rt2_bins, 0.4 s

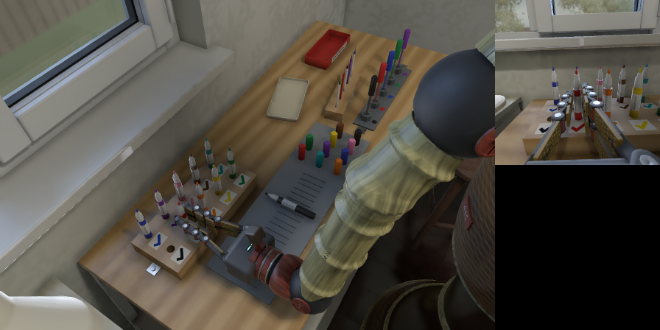R 718 83 86, 94 -35 0, -35 -94 1, 14. Camera 463 476 755, 19 -63 -76, -97 -23 -6

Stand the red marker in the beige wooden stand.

0 128 128 128 128 128 128 208
